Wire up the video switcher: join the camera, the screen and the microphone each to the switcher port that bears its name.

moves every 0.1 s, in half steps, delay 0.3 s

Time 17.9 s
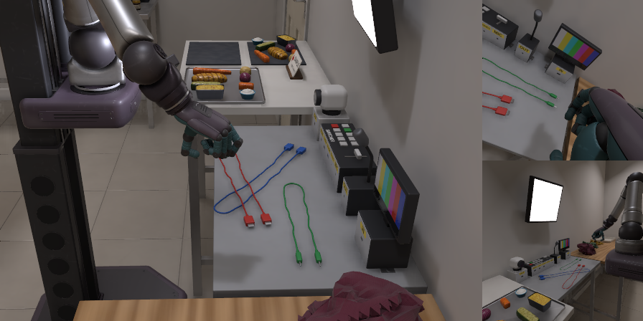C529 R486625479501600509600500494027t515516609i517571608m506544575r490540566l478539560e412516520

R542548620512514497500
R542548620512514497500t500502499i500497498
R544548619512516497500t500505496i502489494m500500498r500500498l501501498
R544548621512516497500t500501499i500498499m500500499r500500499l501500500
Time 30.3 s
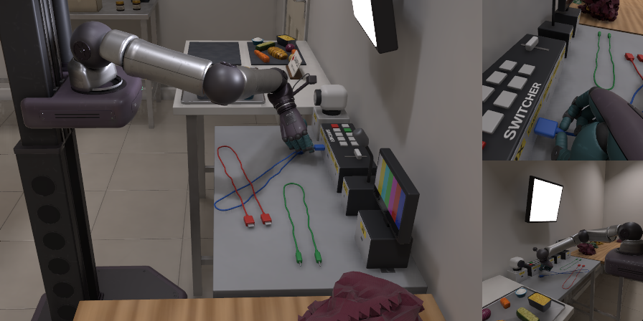C529 R551674587549587502498503400000t518536607i519554608m506544565r490542558l479541552e488606538

R489482498t500494501i499509500m500500505r500499505
R485474497500498500500t500495500m500501504r500501504l500499502
R476466495500494502500m500500504r500500502l500500502
R465468492503486505500e486486458
R458474487509476510500m500500502
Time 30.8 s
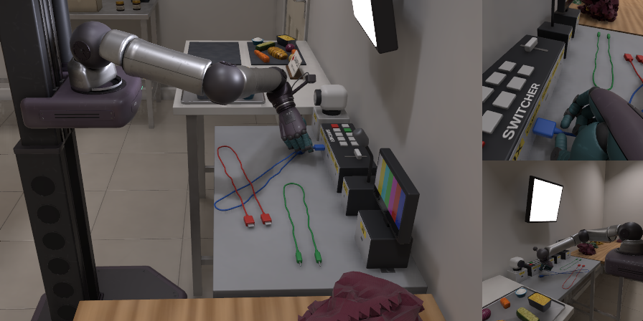C529 R550673587549587502499503400005t518532607i518561608m507544571r490541563l479539558e488604537

R453486484509468514500r500499501
R451494482512462516500
R447504483510458516500
R447510483510458518500
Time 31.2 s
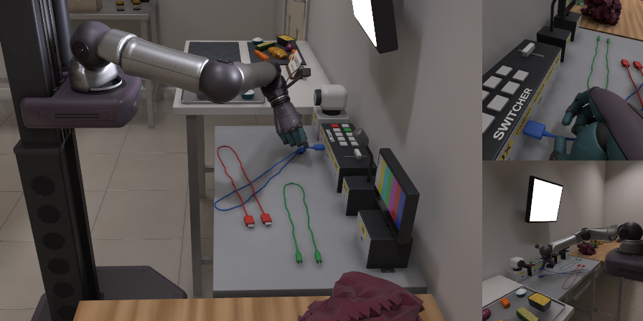C529 R544668586546589509508506400007t518531606i518563608m507544574r490541565l479539559e485602528

R447514483508458519500e458492434
R449514483506458519500e458496440
R458514485506464517500
R471512490503476512500
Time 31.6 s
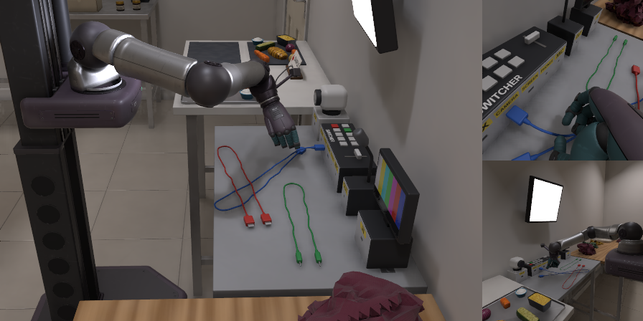C529 R535669584533591524530514406007t518531606i518563608m507544574r490540566l479539559e478599516

R485510495501488506500
R494506499
hold
hold
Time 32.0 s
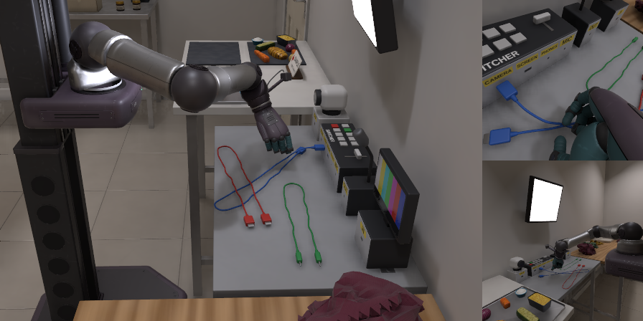C529 R529671582520593531545519413007t518531606i518563608m507544574r490540566l479539559e473599509

hold
R503498505499494496500
R509500512498488492500
R517500519497482486500
R522502524496478481500
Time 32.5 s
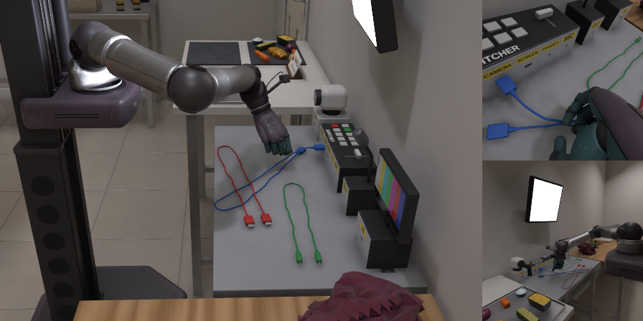C529 R528672582519593531547520414007t518531606i518563608m507544574r490540566l479539559e473599509

R527504527495474479500
R528506531497472476500
R528508531497470476500e503510505
R527510529499472478500
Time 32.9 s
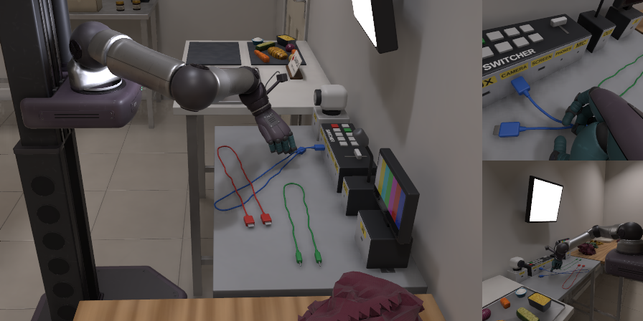C529 R532673586524592532559513420007t518531606i518563608m507544574r490540566l479539559e474598510

R522508524500476482500
R516506517499482486500
hold
hold
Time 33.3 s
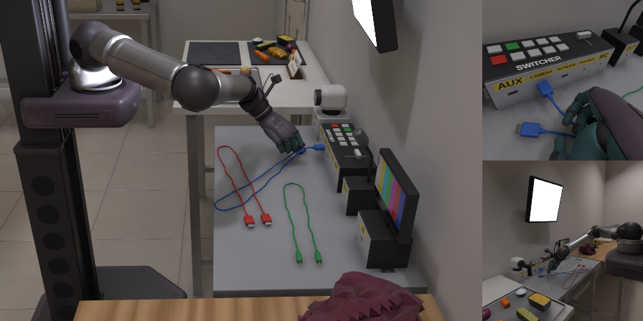C529 R537674591529589534571504430007t518531606i518563608m507544574r490540566l479539559e475599511

hold
hold
R500502500i500499500
R500506502
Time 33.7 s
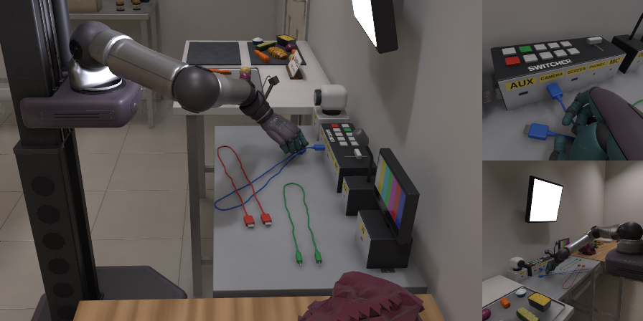C529 R538675592531588536575500434007t518531606i518563608m507544574r490540566l479539559e475600511

R503510503502500498500
R503512503
R503512503
R501512504
R501512506
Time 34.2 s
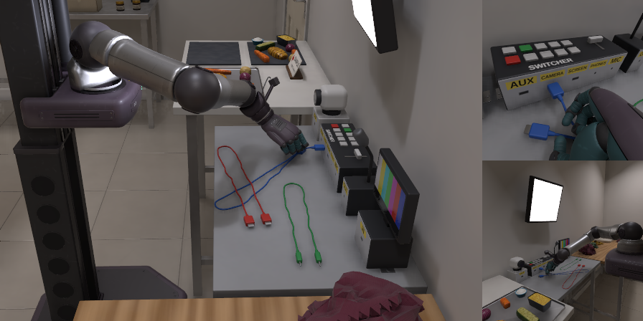C529 R539676593532588536575500434007t518531606i518562608m507544574r490540566l479539559e475600512

R501514506i499500501
R503514505
R503514503
R503514503
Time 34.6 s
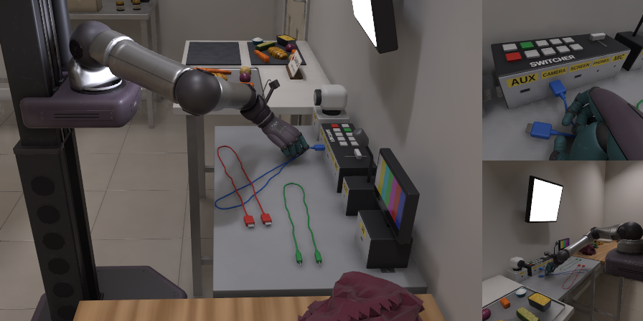C529 R539678593532588536575500434007t518531606i518563608m507544574r490540566l479539559e475602513

R503514505
R503514505i500499499
R498496498
R496492499
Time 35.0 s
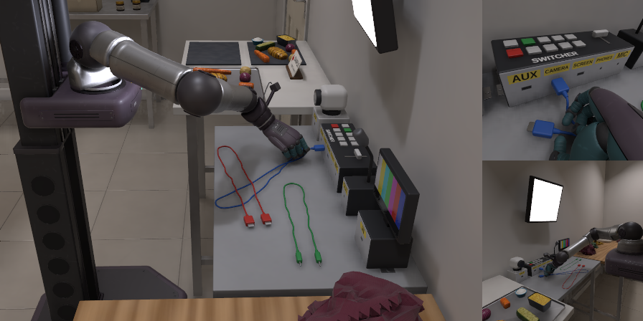C529 R540680594532588536575500434007t518531606i518563609m507544574r490540566l479539559e476603514

hold
hold
hold
R500498498
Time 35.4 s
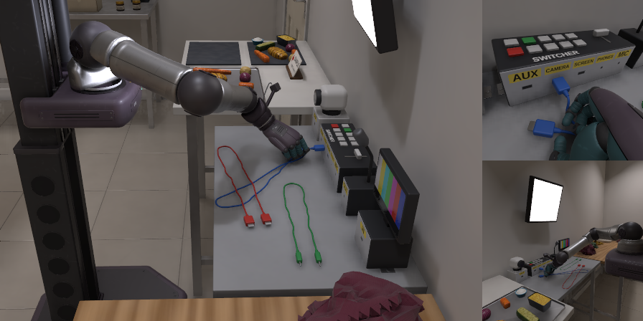C529 R540680594532588536575500434007t518531606i518562608m507544574r490540566l479539559e476603514

R500496500t499492500i498509500
R500488502i498511500
R501482504i498512500
R504476509500506500500i498508500
R506478515500516500500i499506500
